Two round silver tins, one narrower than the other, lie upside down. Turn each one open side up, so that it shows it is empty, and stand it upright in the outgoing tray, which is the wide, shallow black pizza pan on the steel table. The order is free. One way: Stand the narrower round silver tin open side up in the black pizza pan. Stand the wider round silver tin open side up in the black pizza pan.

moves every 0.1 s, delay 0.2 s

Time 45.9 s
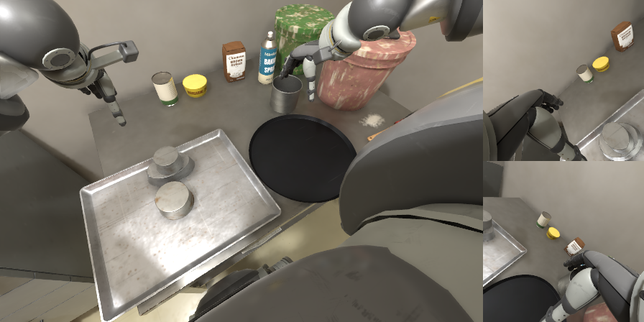C557 R533576351500600500449500586081t513490603i518589604m503590605r489590602l476588586e608499296 L438571328500600500551500414080t513510603i518411604m503410605r489410602l476412586e393545254

hold
Lt500501500i500498500
Lt500507497i500492496m500495498r500498499
Lt500514493i500488493m500490494r500492496l499496497
Lt499517489i500483489m500483488r500486492l499491493
Lt499514489i500485489r500485490l498485486
Li500489491m500491493l499487488
Lt501504495m500494495r500494495
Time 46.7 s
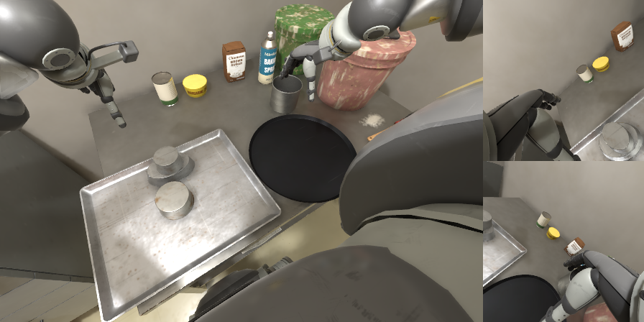C557 R533576351500600500449500586081t513490603i518589604m503590605r489590602l476588586e608499296 L438571328500600500551500414080t512528593i518396596m503395595r489397595l476405581e393545254

Li500497496m500496497r500495495
Lt501500499i500500499m500499500r500499499l499498497
L502508501500503500500t500497503i500507505m500505504r500506505l501504505
L504520502500507500500t500493506i500511508m500509507r500511508l501508507
L506533504500511500500t500490509i500511509m500511508r500512509l501510509
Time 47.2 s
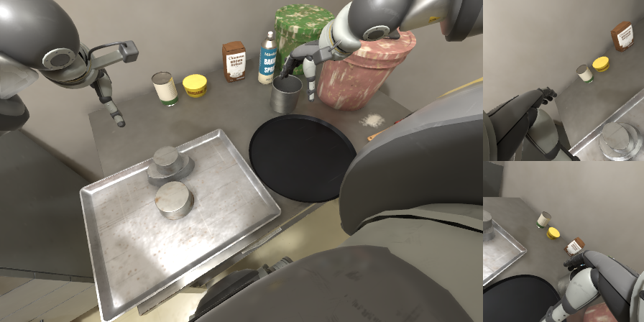C557 R533576351500600500449500586081t513490603i518589604m503590605r489590602l476588586e608499296 L438572328500600500550500413080t513530589i518393592m503391592r489392590l475399575e393545254

L508543506500514500500t500490507i500511507m500511507r500511507l500504504
L510549506500516500500t500493505i500505503m500508505r500505503l500504503e502521492
L510551506500517500500t500494503i500505502r500504502e502521493
L510550506500517500500t500494503i500502501m500503502e504521494
L509549506500516500500t500498500i500505502e505520495
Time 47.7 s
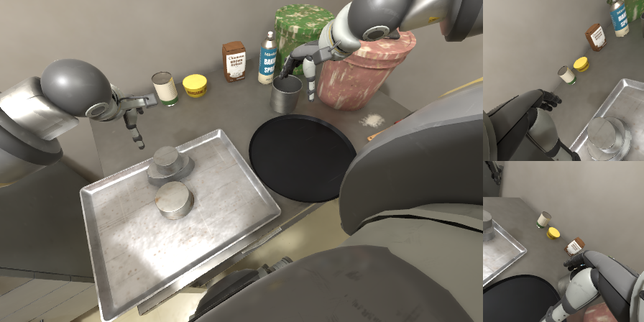C557 R533576351500600500449500586081t513490603i518589604m503590605r489590602l476588586e608499297 L443595331500600500525500403080t513518600i518406601m503405602r489406600l476409583e394556250

L508539506501513500500t500505497i500500501e505515497
L506529504501510499500t500501500m500501501
L504517502500506499500t500499501i500500499m500500501
L502507500t500489504i500506502m500503501
Lt500502499i500500499m500501500
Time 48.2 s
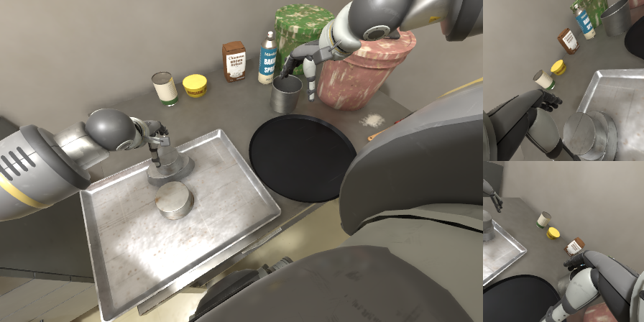C557 R533576351500600500449500586081t513490603i518589604m503590605r489590602l476588586e609499296 L446614334500600500504500400080t513516600i517408603m503407604r489407601l476409583e397564249

L500500500t500501500
Li500497499r500501500
L500507500t500496502i500502501m500503501r500504501l500503503
L500517500t500494503i500503502m500504502r500505501l500504503
L500523500500500501500t500494502i500504502m500504501l500504503
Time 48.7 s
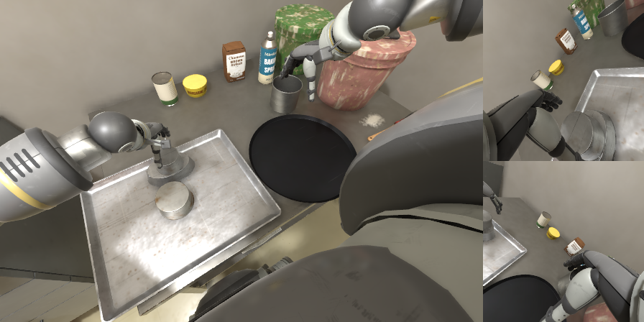C557 R533576351500600500449500586081t513490603i518589604m503590605r489590602l476588586e608499296 L446615334500600500504500400080t513514602i518408603m503409604r490408601l476409584e397564249

L500523501t500495502m500504501r500504501l500504502
L500517500t500495501i500503501m500505500r500506500l500504502
Lt500495501m500505500r500506500l500501501
L500501500i500505501m500504500r500505500l500499499
Lt500502500i500506501m500505500r500506500
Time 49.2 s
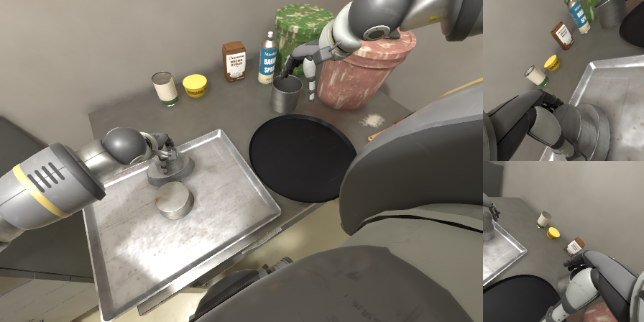C557 R533576351500600500449500586081t513490603i518589604m503590605r489590602l476588586e608499296 L447624334500600500504500400079t513507604i517413605m503416605r490417602l476416588e399569248

Li500506500m500499500r500506500l500502501
Lt500496501i500501500m500501500r500501500l500504502
Lt500487503i500504501m500502500
Lt500478503i500509501m500507500r500501500l500503501
Lt500481502i500511501m500507500l500502501
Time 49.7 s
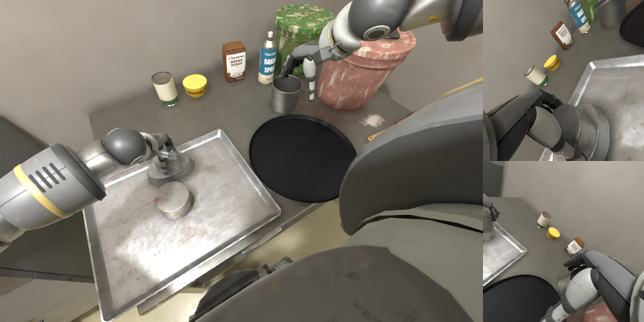C557 R533576351500600500449500586081t513490603i518589604m503590605r489590602l476588586e608499296 L447624334500600500504500400072t513503605i517419606m503418605r490422602l477420590e399569248

hold
Lm500508500r500504500
Rt500499500i500502500
Rt500493497i500508496m500505498r500502499
Rt499487493i500514492m500512493r500508496l500504497
Rt500483488i500521486m500517488r500515490l499510493
Rt499486489i500515489r500516489l498515486
Ri500511491m500510492r500510492l498513488
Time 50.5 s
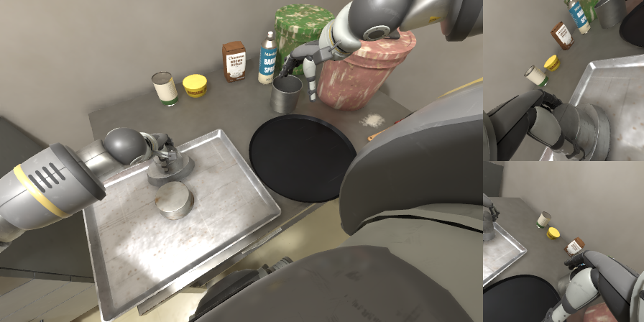C557 R533576351500600500449500586081t512480599i518597601m503597601r489595600l477589585e608499296 L446624334500600500504500400069t513501606i518420606m503419605r489423602l477422591e399569248

Rt501496496i500507493r500508494
Ri500506494
Rt501499499i500504495l499503496
Ri500503496l499503496
Ri501502496
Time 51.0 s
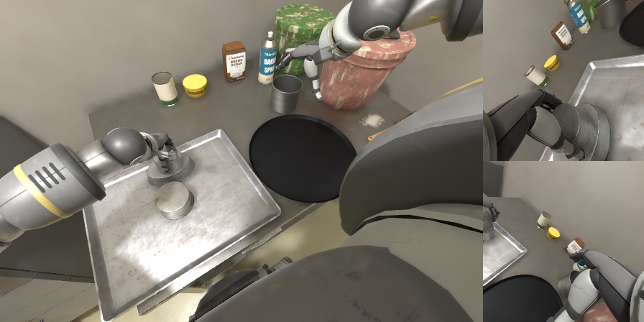C557 R533576351500600500449500586081t513469589i517610592m503610591r489611588l475603573e608499296 L447624334500600500504500400069t513501606i518420606m503419605r489423602l477422591e399569248

hold
hold
R491501499500499504500t500502502i500490507m500497502r500496503l501497504 L500487500500499497500t498485501i499510501m501507500
R481502498499498509500t500506505i500488509m500494505r500493505l502495505 L499473500500497493500e491487497
R471504498499497513500t500509508i500488509m500491508r500490507l502495505 L497466499500496488500
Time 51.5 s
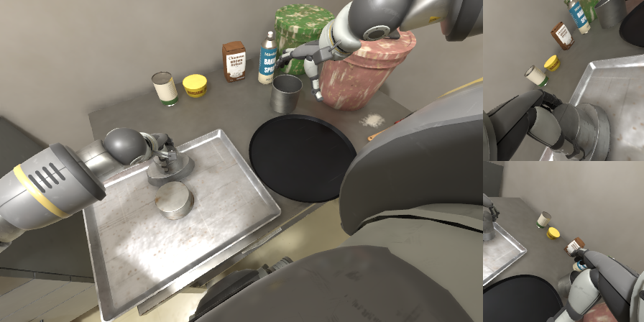C557 R532576350498600500448499586081t513469589i518610590m503610591r489611588l474603572e609501297 L447622334501600500504500400069t513501606i518420606m503419605r489423602l477422591e399568248

R465505498499496516500t500510507i500496503m500495504r500495504l501495504 L496467497499495484500
R461506497499496517500t500507505i500497502m500495504r500495504 L494475496498494482500
R461506497499496518500t500501501m500499500r500496503 L493482495499493482500t501485502i499509501m500506500
R463506496498496518500t500499498i500495502m500496501 L493489494499493482500
R464505495498496518500t500496497i500499500m500497501 L493491493499493482500
